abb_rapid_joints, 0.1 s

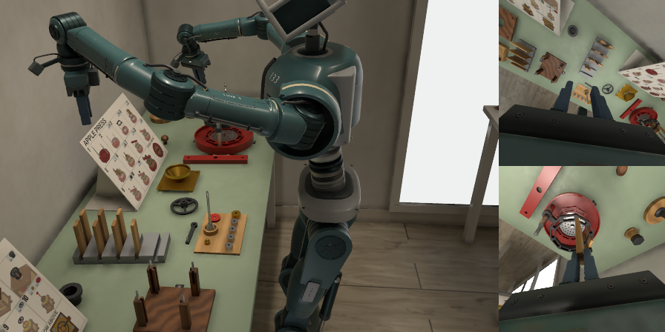R joints 107 66 -114 72 -96 93 -58, 458 -560 290, -14 -27 -95, 88 -47 0, 9. L joints 115 28 -95 58 -75 107 52, 559 221 495, 1 0 -100, 34 -94 0, 34. Torso joints 492. Base. Camera 28 1239 973, 12 -85 -51, -99 -12 -4
T_ROB_R: MoveAbsJ [106.5,66.2,-114.3,72.2,-96.1,92.8,-57.5], vmax, fine, tool0;
T_ROB_R: g_MoveTo 9.0;
T_ROB_L: MoveAbsJ [115.3,27.7,-94.8,58.4,-74.7,107.4,51.9], vmax, fine, tool0;
T_ROB_L: g_MoveTo 34.0;
Set_torso [492.5];
Set_base [0.0,0.0,0.0];

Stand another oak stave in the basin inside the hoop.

T_ROB_R: MoveAbsJ [106.5,67.1,-117.4,65.8,-96.8,86.7,-72.0], vmax, fine, tool0;
T_ROB_R: g_MoveTo 0.0;
T_ROB_L: MoveAbsJ [115.2,27.8,-94.8,58.6,-74.7,107.3,51.9], vmax, fine, tool0;
Set_torso [493.7];
Set_base [0.0,-0.2,0.0];
